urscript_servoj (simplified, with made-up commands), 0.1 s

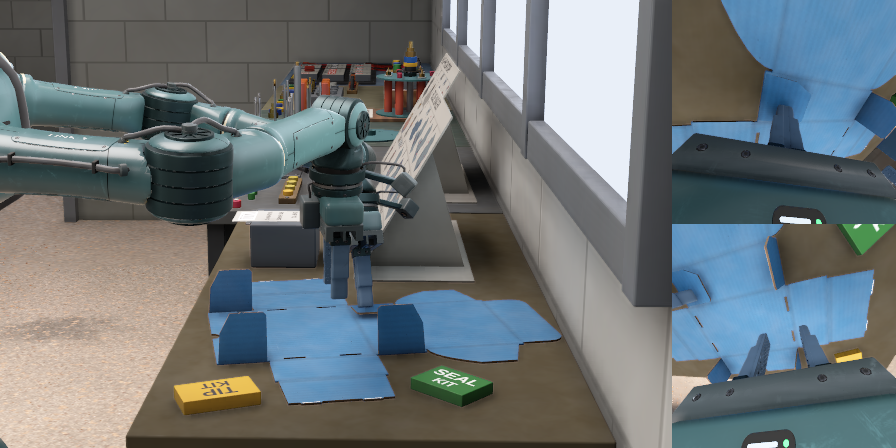R joints 86 27 -84 79 -91 89 -126, 534 -108 902, 0 8 -100, -3 -100 -8, 43. L joints 81 14 -94 45 -73 69 -155, 615 67 820, 1 -37 -93, -3 -93 37, 0. Torso joints 337. Base. Camera 253 -1442 1305, 20 95 -23, 98 -21 0
right: servoj([1.4974, 0.4641, -1.4672, 1.3818, -1.5955, 1.5617, -2.1979])
right: rq_move(156)
left: servoj([1.4203, 0.2403, -1.6344, 0.7908, -1.2656, 1.2018, -2.7003])
left: rq_move(255)
set_torso([0.337])
set_base([0.000, 0.000, 0.0000])

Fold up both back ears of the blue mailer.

right: servoj([1.5051, 0.4976, -1.4872, 1.5644, -1.6034, 1.6053, -2.0468])
right: rq_move(110)
left: servoj([1.4141, 0.2378, -1.6367, 0.7852, -1.2665, 1.2004, -2.7039])
set_base([0.000, 0.000, 0.0001])
